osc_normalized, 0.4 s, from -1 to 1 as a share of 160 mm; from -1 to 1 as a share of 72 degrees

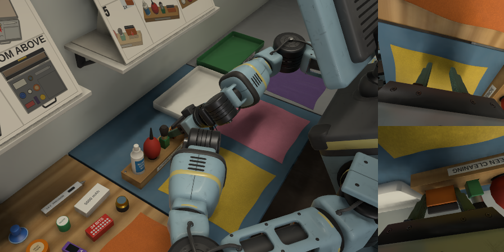R 624 74 829, 70 -1 -71, 1 100 -1, 63. L 423 256 811, 0 -1 -100, 100 -1 0, 43. Base. Camera 152 754 1574, 40 -63 -66, -83 -55 3

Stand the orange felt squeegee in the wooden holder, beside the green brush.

[0.000, 0.000, -0.019, 0.000, 0.000, 0.000, -0.33, 0.000, 0.000, 0.000, 0.000, 0.000, 0.000, 0.21, 0.000, 0.000, 0.000]
